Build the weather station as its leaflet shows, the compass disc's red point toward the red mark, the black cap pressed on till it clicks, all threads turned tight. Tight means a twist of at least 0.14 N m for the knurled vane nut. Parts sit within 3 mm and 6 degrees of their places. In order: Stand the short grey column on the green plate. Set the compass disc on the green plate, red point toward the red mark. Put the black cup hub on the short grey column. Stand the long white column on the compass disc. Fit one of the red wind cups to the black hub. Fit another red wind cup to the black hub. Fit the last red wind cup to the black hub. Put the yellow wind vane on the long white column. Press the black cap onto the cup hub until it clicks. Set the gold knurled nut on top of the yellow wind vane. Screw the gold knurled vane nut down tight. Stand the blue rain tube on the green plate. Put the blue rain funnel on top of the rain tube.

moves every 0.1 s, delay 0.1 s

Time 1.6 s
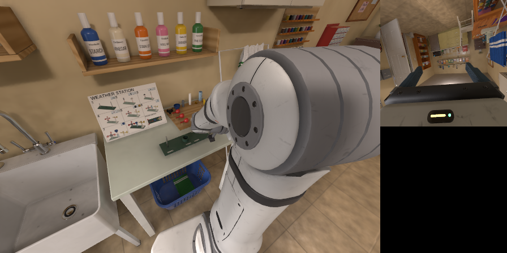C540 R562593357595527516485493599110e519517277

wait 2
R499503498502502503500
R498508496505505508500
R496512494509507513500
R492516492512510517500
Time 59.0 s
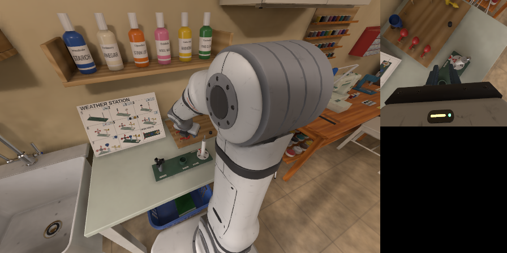C540 R497625381518589542592499461025e515518286

R489508515496469501500
R491509514496469500500
R493508513496469500500
R493507512496469500500
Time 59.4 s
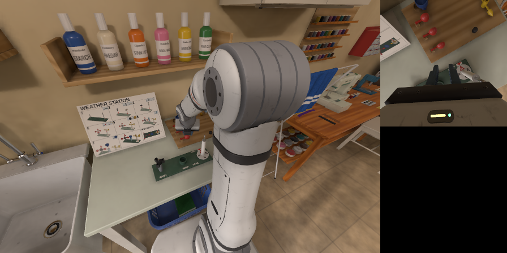C540 R493629388498592540600499505025e514518292

R494507511495468499500
R495508510495467498500
R496508511496466498500
R496508511496465497500
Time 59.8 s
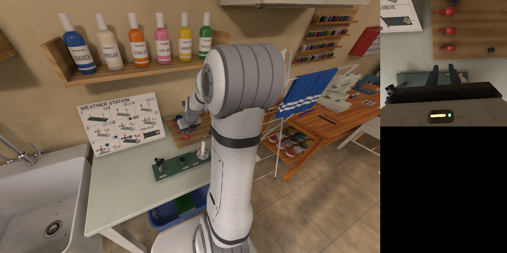C540 R491633393483594528586500551025e514520301

R497508510496465496500
R499508510497465496500
R500507510498465496500
R500507510498465495500
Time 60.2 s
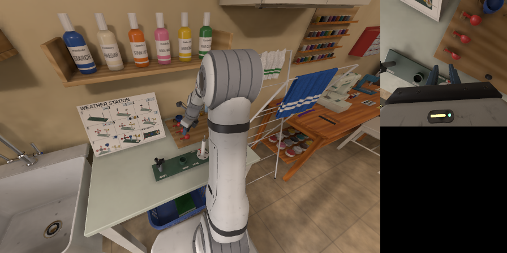C540 R490636397478597512549500587025e514524313

R501508510499466495500
R502508510499466495500
R503508511500466494500
R503508512501466495500
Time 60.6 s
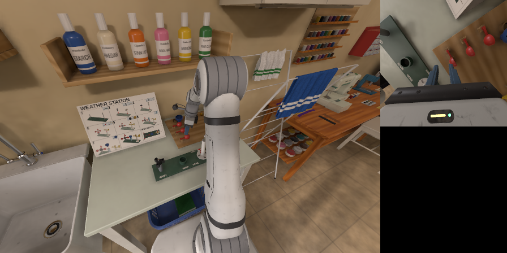C540 R490640402482598500498500600025e512530324

R503509512501466495500
R505509512502466495500
R505509513503466495500
R505509514503467496500
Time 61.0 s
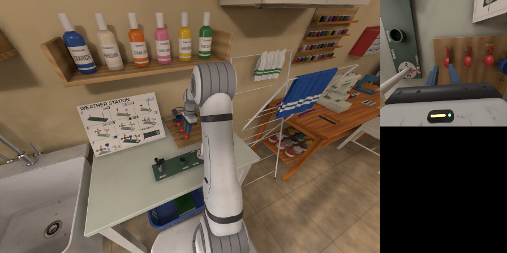C540 R492644408493600495443500582025e510536333

R506511516504467496500
R507511516504470497500
R506511514503474498500
R505510511503480498500
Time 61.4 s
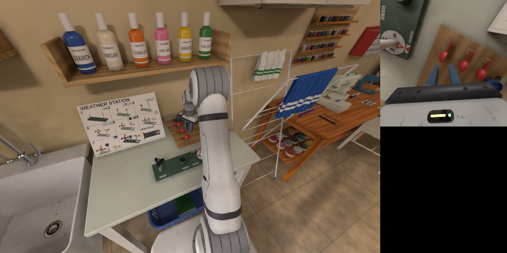C540 R495648414498600497415500553025e509539337

R503508507503486499500
R502505503502492500500
hold
hold
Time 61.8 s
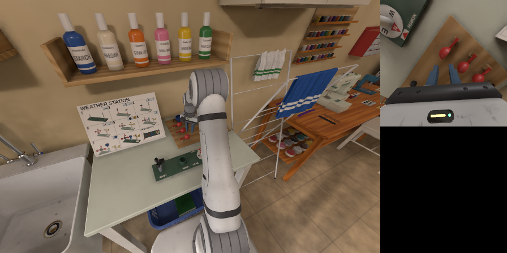C540 R496651417500600500407500536025e509541340

hold
hold
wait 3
R500498500500505500500
R499496500500512500500
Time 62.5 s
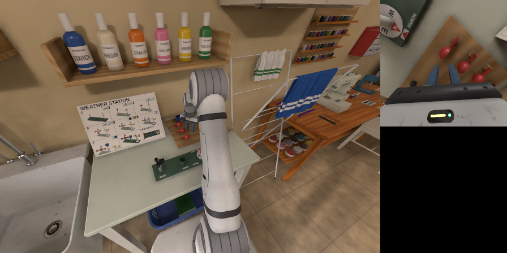C540 R496651417500600500407500537025e509541340

R498494499500521500500
R497493498500528500500
R497493497500533500500
R496494496500536500500
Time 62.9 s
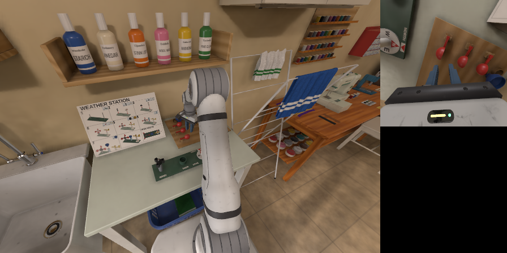C540 R495649416500600501426500567025e509540339

R495495496500536500500
R494497496499536500500
R495498496499536500500
R495498497500536500500
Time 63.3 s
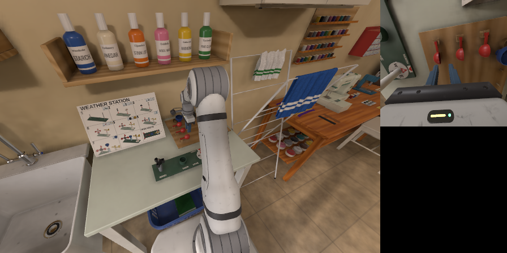C540 R493647414500600500478500598025e508539337

R495498496500536500500
R495499496500537500500
R496499497500537500500
R496499496500536500500
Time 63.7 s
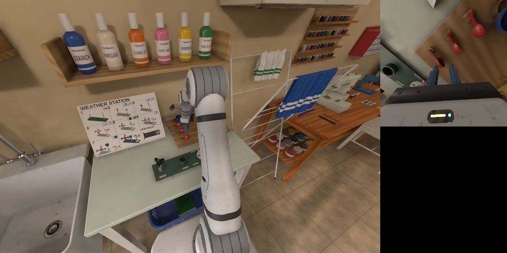C540 R491647413500600500533500594025e507538336

R495499496500536500500
R495500496500536500500
R495500497500536500500
R495500497500537500500
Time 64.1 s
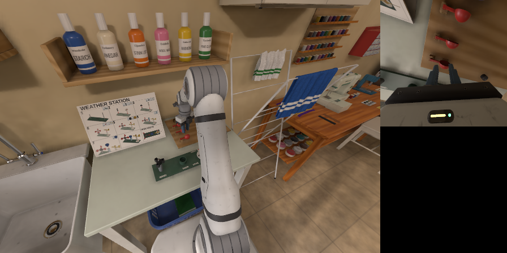C540 R489646411500600500573500569025e506537335

R496500496500537500500
R496501496500536500500
R495501497500536500500
R495501497500536500500
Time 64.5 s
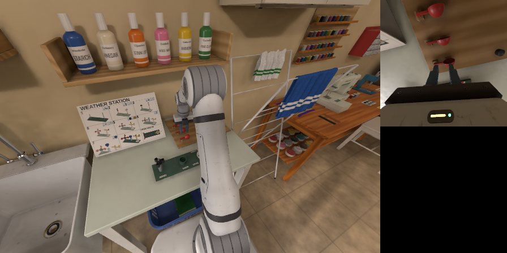C540 R487647410501600500598499520025e505537334

R495502496500536500500
R495502496500536500500
R495502496500536500500
R495502496500537500500
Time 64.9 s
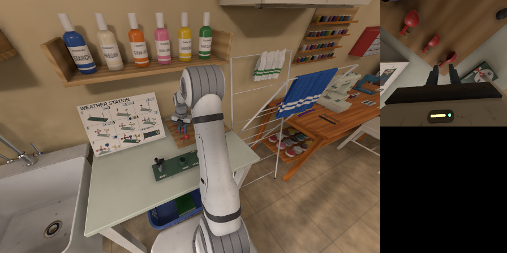C540 R484647408501600500594499466025e504537334

R495503496501536500500
R495505496501535500500
R496506497500532500500
R497506498500527500500
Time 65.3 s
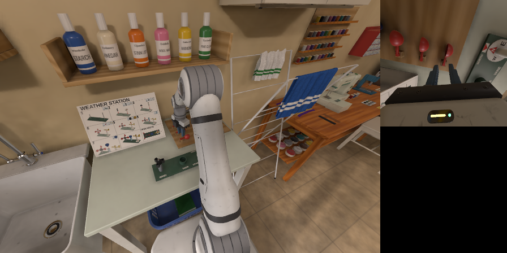C540 R482649407501600500563500423025e503537333

R499505499500519501500
R500504499500512501500
R500502500500506500500
hold
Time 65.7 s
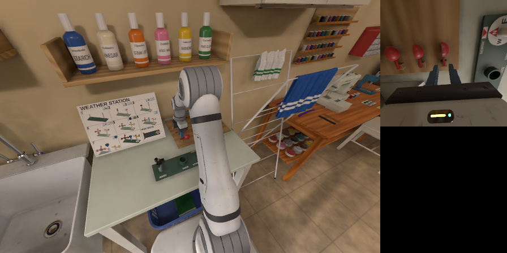C540 R482651406500600500541500409025e503537334

hold
hold
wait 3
R500508499
R500516499
